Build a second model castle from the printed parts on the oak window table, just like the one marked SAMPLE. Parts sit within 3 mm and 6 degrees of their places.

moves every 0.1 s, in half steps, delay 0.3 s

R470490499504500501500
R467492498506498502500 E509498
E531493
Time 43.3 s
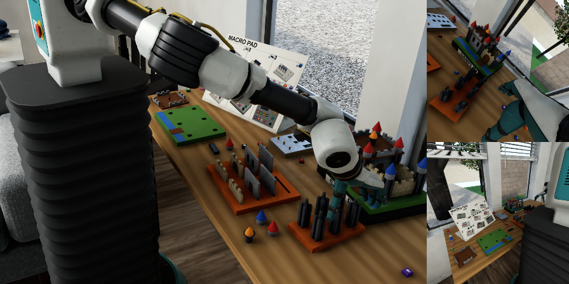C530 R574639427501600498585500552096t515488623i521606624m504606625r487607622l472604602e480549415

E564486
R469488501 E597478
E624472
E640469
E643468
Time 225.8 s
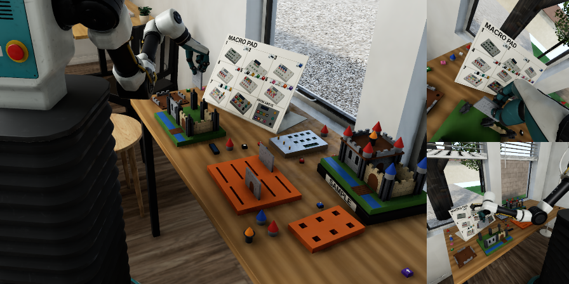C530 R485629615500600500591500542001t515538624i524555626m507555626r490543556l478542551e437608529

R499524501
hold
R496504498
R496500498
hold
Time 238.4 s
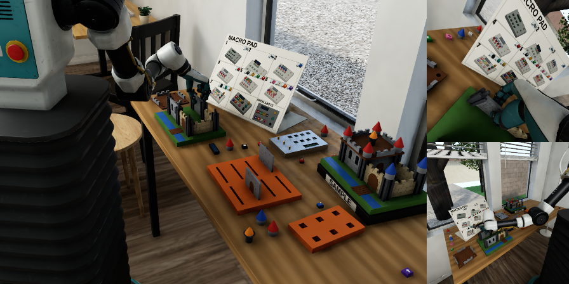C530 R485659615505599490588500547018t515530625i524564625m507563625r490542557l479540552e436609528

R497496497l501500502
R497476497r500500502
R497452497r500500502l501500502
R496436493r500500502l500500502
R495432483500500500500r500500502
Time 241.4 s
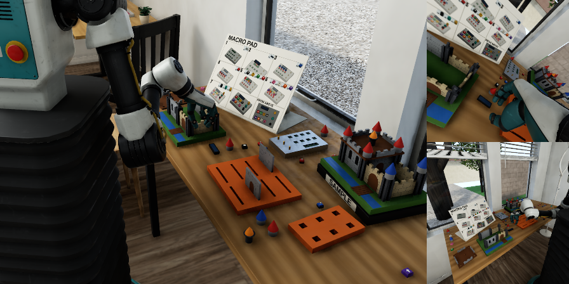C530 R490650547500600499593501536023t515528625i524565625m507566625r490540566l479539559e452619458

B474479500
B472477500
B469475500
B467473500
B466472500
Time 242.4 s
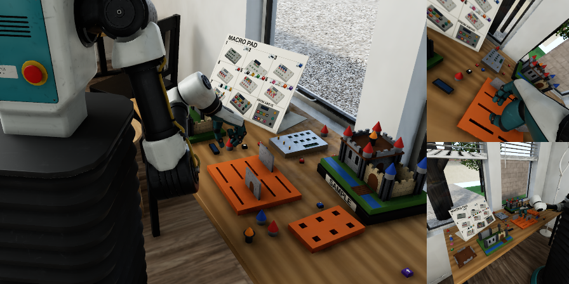C530 R512650515499600500593501536023t515528625i524565625m507566625r490540566l479539559e472619428

B472478500
B474479500
B478482500
B482486500
B487489500
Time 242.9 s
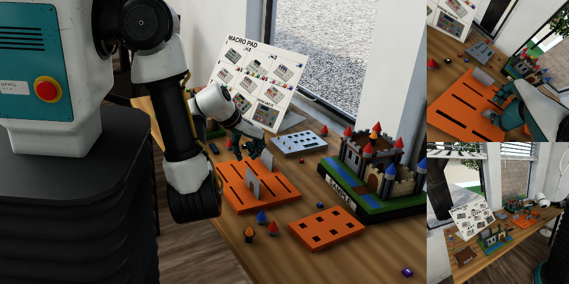C530 R523650497499600500593501536023t515528625i524565625m507566625r490540566l479539559e484620410

B491493500
hold
hold
R490502501
hold
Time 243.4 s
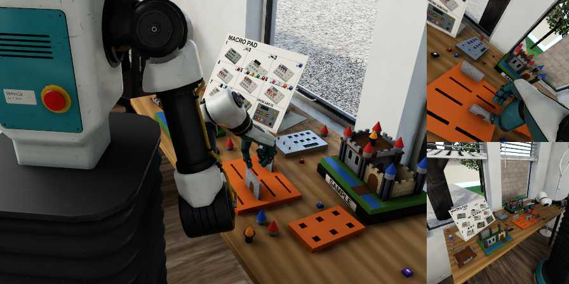C530 R529650488499600500593501536023t515528625i524565625m507566625r490540566l479539559e490620400

hold
R493522493
R489542491501500499500
R489552494
R492548497
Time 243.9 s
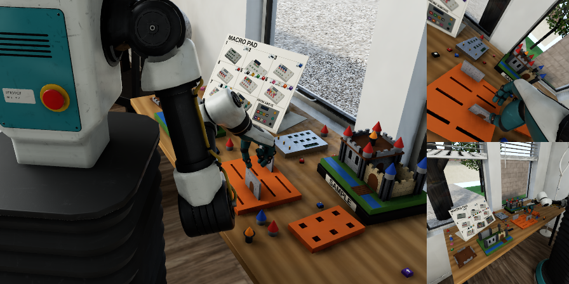C530 R529650489500600500593500536023t515528625i524565625m507566625r490540566l479539559e490619400

R494538500
R494528500
R494516500
hold
hold
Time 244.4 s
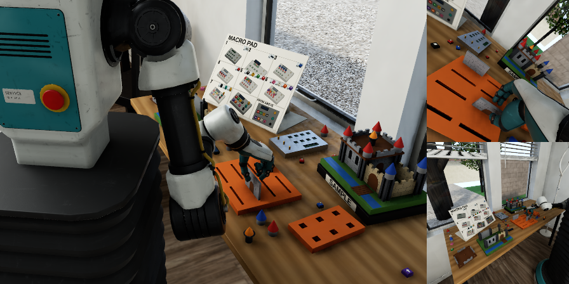C530 R528661488500600500593500536023t515528625i524565625m507566625r490540566l479539559e486620397

R494502500500500500500
hold
R493502501t500506500i500496500m500495500
R490502504
R490504504i500495500m500495500
Rt500505500i500495500m500495500
Rt500505500i500495500m500495500
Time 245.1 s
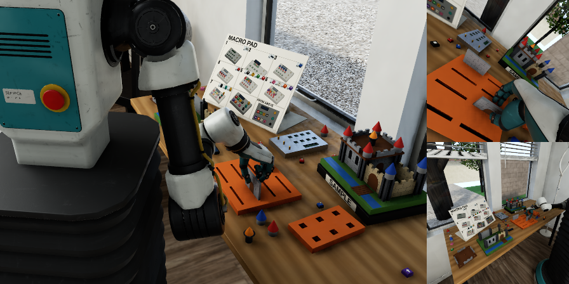C530 R528662488500600500593500536018t515531625i524564625m507563625r490540566l479539559e486620398

Rt500505500i500495500m500495500
Rt500505500i500495500m500495500
Rt500500499i500495500m500499500
Rt500504498i499499499m500499499
Rt500509497i499498499m499497498r500500499l500500499
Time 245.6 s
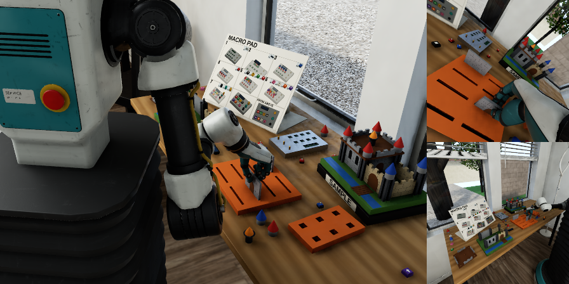C530 R527662488500600500593500536004t515537625i524556626m507556626r490540566l479539559e485620398

Rt501513496i498497498m499495498r500500497l501500497
Rt501513496i499495498m499494497
Rr500500497l501501497
Rr500500497l501501497
R494488500
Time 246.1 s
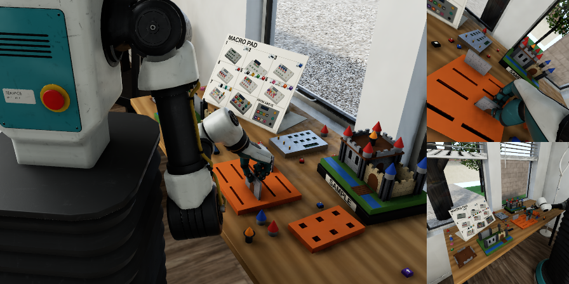C530 R528663488500600500593500536002t515539624i524556625m506556625r490540564l479539557e485620398

R493464501r500500497l500500498
R488450508500496500500
R479450522500488500500r500501497l500500498
R469462540500478500500
R461476558500468500500
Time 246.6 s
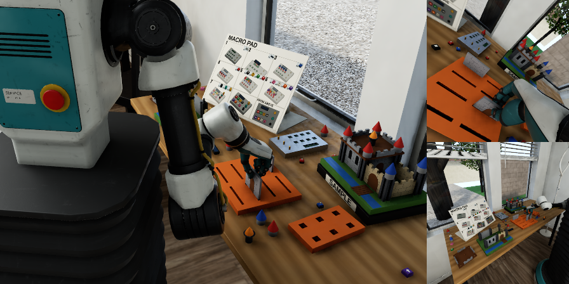C530 R527658488500600500593500536002t515539624i524555625m506555625r490540560l479540554e486620398

R455486569500462500500t501511496r499501499l500501499
R453490570500460500500
R452490572503460500500
R455490572503462500500i498494498r500501499l500501499
R455488572503462500500
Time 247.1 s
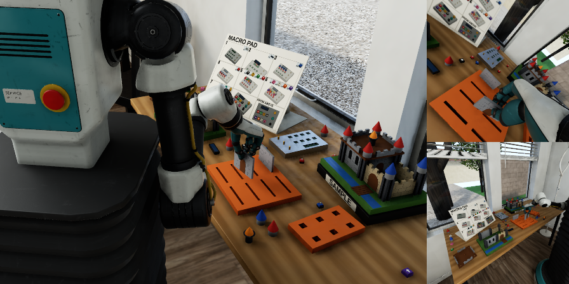C530 R520650501500600499582501557002t515539624i524555625m506555625r490541557l479540552e480623408

R455488572500460500500
R453490570500460500500
R455490569500462500500
R459490559503468500500
R468492545503474500500
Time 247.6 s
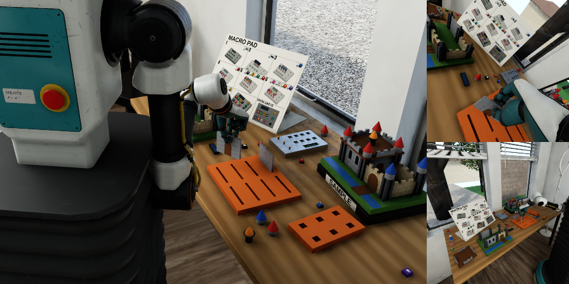C530 R510647520500600499558501581002t515539624i523555625m506555625r490542556l478542551e472625424

R478496526501484501500
R487498512500492500500
hold
hold
hold
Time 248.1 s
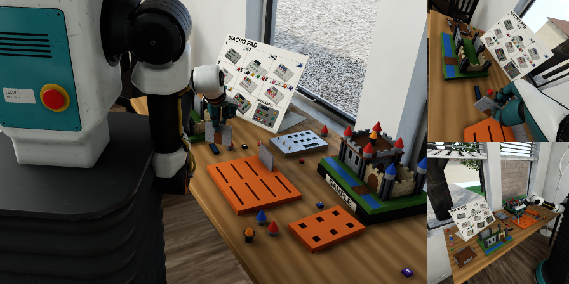C530 R503644532500600500538501592002t515539624i523555625m506555625r490542556l478542551e469623435

B506500500
B517501500
B527502501
R494506508 B535502501
B538502501
B536502501
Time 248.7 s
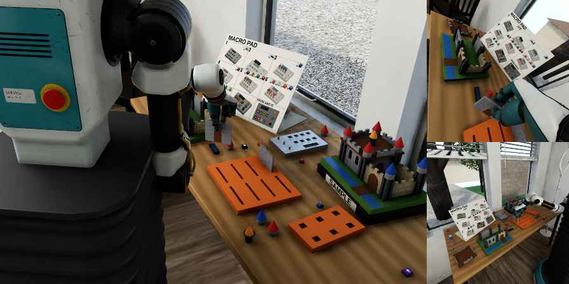C530 R503644534500600500538500592002t515539624i523555625m506555625r490542556l478542551e469623439

B528501501
B518500501
B507500500
hold
hold
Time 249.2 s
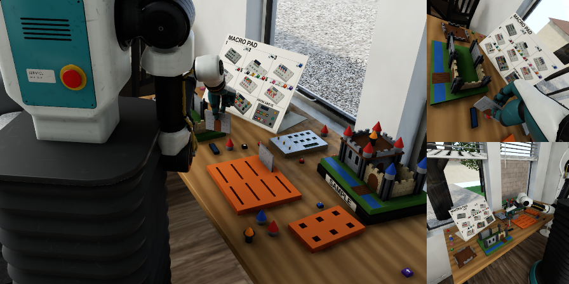C530 R503645555500600499538501593002t515539624i523555625m506555625r490542556l478542551e470623457

hold
hold
hold
hold
Rt500511497m500495498r500501500
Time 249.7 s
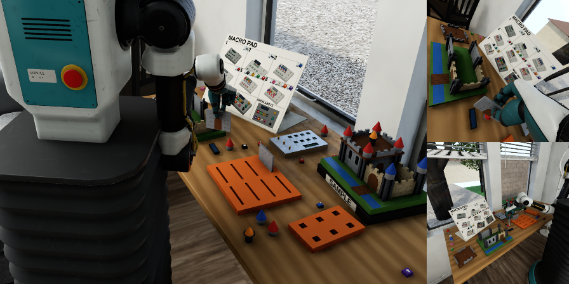C530 R503644554500600500538500593002t515539624i523555625m506555625r490542556l478542551e470623459

hold
hold
R497494497500500500500
R496472498
R494448503
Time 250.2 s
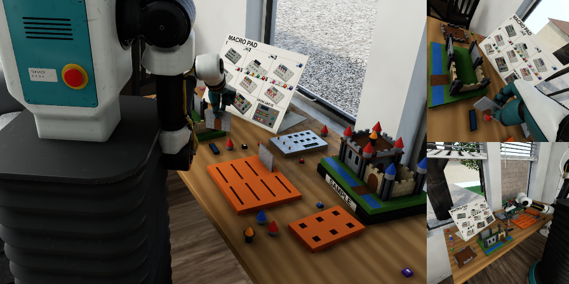C530 R503644555500600500538500593002t514539624i523555625m506555625r490543556l478542551e470623459

R485434516500496500500
R475436531500490500500
R469456540501480499500
R468480543501468499500
R465496551501462501500
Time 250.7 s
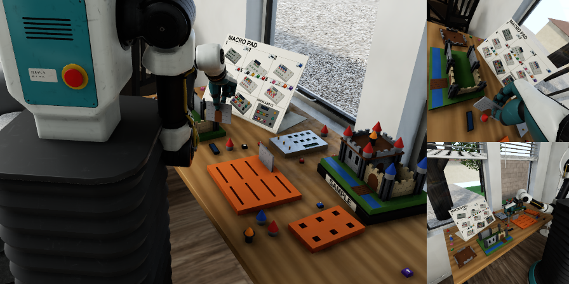C530 R503636556499600499538501593002t514539625i523555625m506555625r490543556l478542551e470622464

R463500561501462501500
R459502568503462500500
R456502567503460500500
R455502566503460500500
R457502566503462500500
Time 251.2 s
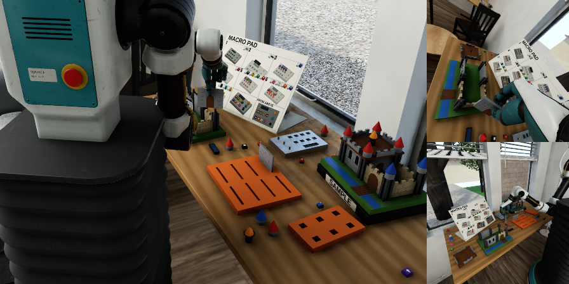C530 R496630569499600500512500599002t514539625i523555625m506555625r490543556l478542551e469618476

R459502565504462502500
R459502562504462502500
R464504555503464500500
R468508545503468500500
R476520530503478500500
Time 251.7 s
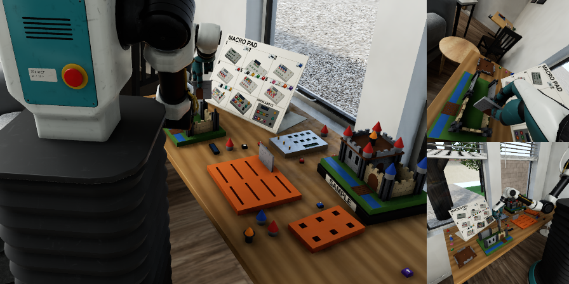C530 R486630586499600501478499598002t514539625i523555625m506555625r490543556l478542551e469610490

R484532518
R488526505
hold
R494502497
hold
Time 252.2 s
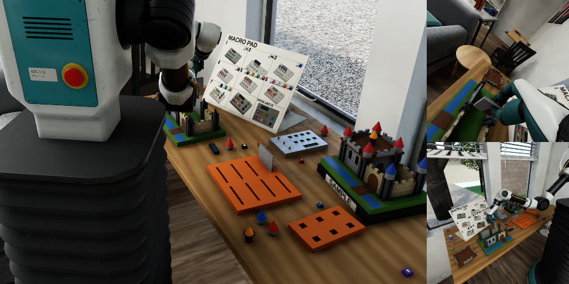C530 R480634597498600502457498590002t514539625i523555625m506555625r490543556l478542551e470604499

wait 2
R493504498499502496500
R490510498500506494500
R489514500499504496500
R493518498
R496518498
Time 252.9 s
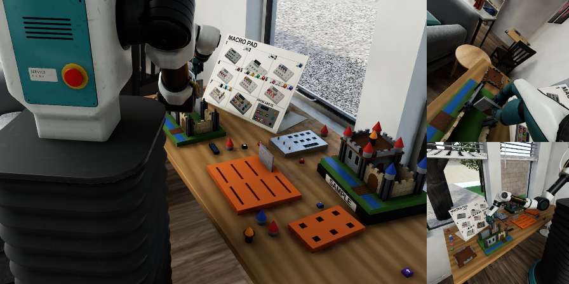C530 R480635598499600502458498591002t514539625i523555625m506555625r490543556l478542551e470604499

R496518496
R496514496
R496512496
R494512497
R494512497
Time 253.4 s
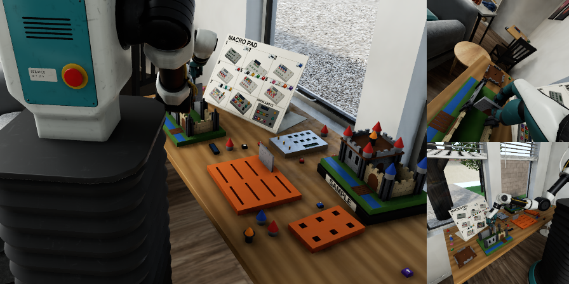C530 R479639598500600501459499591002t514539625i523555625m506555625r490543556l478542551e469604498

R494514497
R494514497
R494510497
hold
hold
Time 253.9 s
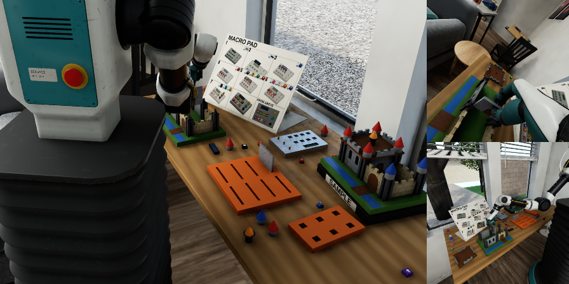C530 R479643598500600501459499591002t514539625i523555625m506555625r490543556l478542551e469604498

hold
R496516496503498500500
R496532496
R497548494
R496550496
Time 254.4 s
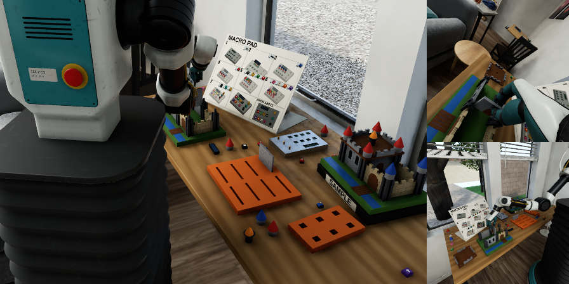C530 R479644598500600501459499591002t514539625i523555625m506555625r490543556l478542551e469605498

R496548496
R494538497
R493526495
R495518494
R495510494
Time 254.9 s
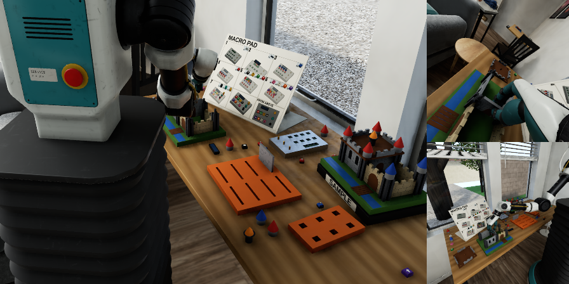C530 R479656598500600502459498591002t514539625i523555625m506555625r490543556l478542551e469606496

hold
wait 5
R495502494t501505498i500497499m500497499
Rt501500500i500499500m500499500
Rt500498500i500502500m500502500
R494502497t500496500i500504500m500505500
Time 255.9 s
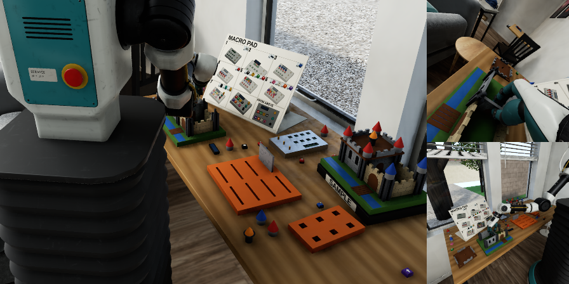C530 R479659598500600502459498591002t514539625i523555625m506555625r490543556l478542551e470606496

Rt500490500i500511500m500511500r500499502l500499501
Ri500510500m500509500r500498504l501498505
Rt500494500i500506500m500505500r500499503l500499504
Ri500501500r500499506l501498504
Rl500499504
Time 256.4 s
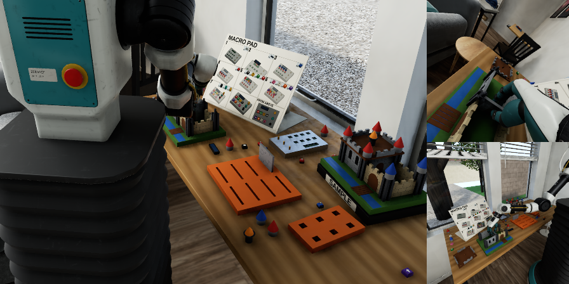C530 R479659598500600502459498591012t514533625i523560625m506561626r490543556l478541551e470606496

Rr500499505l501499504
R496488496r500500502
R496464496r500500502
R497444494
R499432490
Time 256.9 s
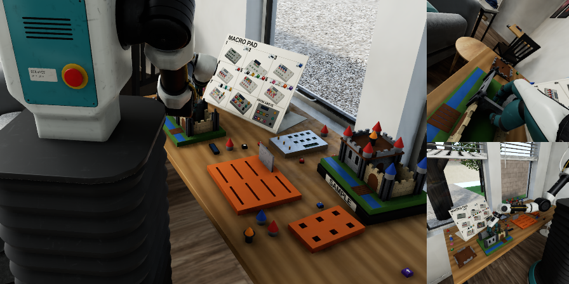C530 R479659598500600502459498591023t514528625i523566625m506566626r490540564l479539558e470606496

R508438482500504500500
R518452470500512500500
R527476459499522501500
R530492453499530501500
R535500449500536500500
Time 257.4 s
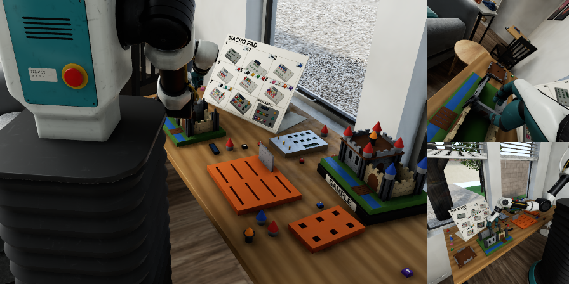C530 R481646596500600503460497592023t514528625i523566625m506566626r490540566l479539559e470607495

R539506442499536499500
R544508438499536499500
R545508437499538499500
R545508437500538500500
R544508438499536501500
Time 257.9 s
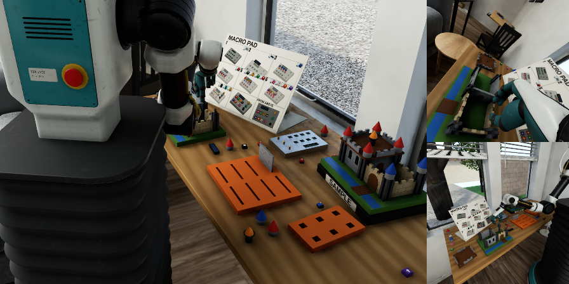C530 R490643585500600503486497599023t514528625i523566625m506566626r490540566l479539559e471614484

R544508438497536500500
R544508438499538499500
R544508438499538499500
R544508435500538500500
R544506438500536500500
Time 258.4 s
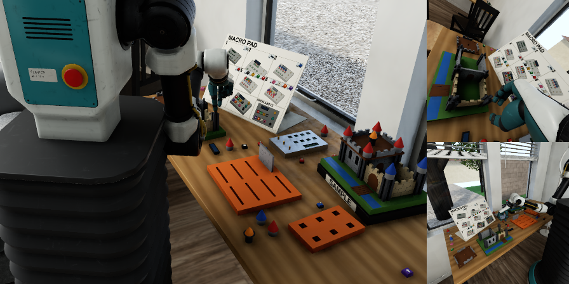C530 R503644569499600502520498598023t514528625i523566625m506566626r490540566l479539559e475621469

R545508437499536499500
R544508438499538499500
R542508440497538500500
R544506438499538501500
R544506438500536500500
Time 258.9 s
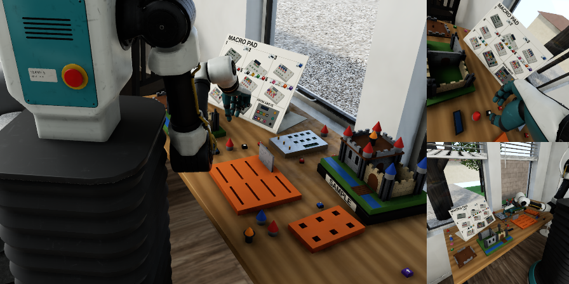C530 R516646553500600502552499586023t514528625i523566625m506566626r490540566l479539559e482623455

R544508438499536499500
R544508438499536499500
R544508441499536499500
R542508440497536500500
R535506449499532501500
